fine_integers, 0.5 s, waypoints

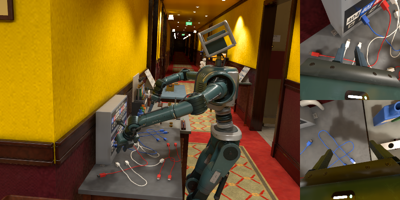R 458 -266 158, 34 0 -94, 1 -100 1, 110. L 540 404 100, 37 -45 -82, -76 -65 1, 29. Base. Camera 287 1739 645, 8 -98 -20, -99 -9 4
45766,-26611,15831,30904,162,5355,11000,53995,40382,9988,25114,-11580,7945,2875,0,0,0

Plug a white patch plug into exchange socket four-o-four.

45763,-26636,15786,30906,159,5349,11000,54016,40832,7325,25046,-11846,7888,2875,-2,-3,-1
